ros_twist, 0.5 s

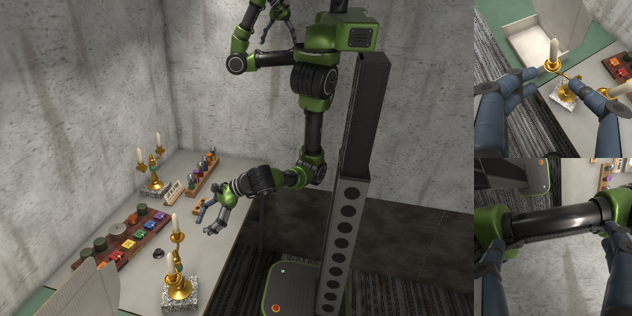R 269 -209 1615, 0 0 -100, 100 0 0, 126, tips 0 -75 146, 12 74 147, -12 74 147. L 360 555 1175, 48 61 -63, 78 -63 -2, 40, tips 0 29 145, 12 -28 146, -12 -28 146. Base. Camera 48 1271 1854, 24 -84 -49, -96 -27 -1

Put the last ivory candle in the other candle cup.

right_twist: {linear: {x: 0.001, y: 0.001, z: 0.000}, angular: {x: 0.00, y: 0.00, z: 0.00}}
right_gripper: {position: 0.126}
right_thumb: {thumb_x: 0.000, thumb_y: 0.000, thumb_z: 0.000}
right_index: {index_x: 0.000, index_y: 0.000, index_z: 0.000}
right_middle: {middle_x: 0.000, middle_y: 0.000, middle_z: 0.000}
left_twist: {linear: {x: 0.001, y: 0.001, z: 0.001}, angular: {x: 0.00, y: 0.00, z: 0.00}}
left_gripper: {position: 0.040}
left_thumb: {thumb_x: 0.000, thumb_y: 0.000, thumb_z: 0.000}
left_index: {index_x: 0.000, index_y: 0.000, index_z: 0.000}
left_middle: {middle_x: 0.000, middle_y: 0.000, middle_z: 0.000}
cmd_vel: {linear: {x: 0.000, y: 0.000}, angular: {z: 0.000}}
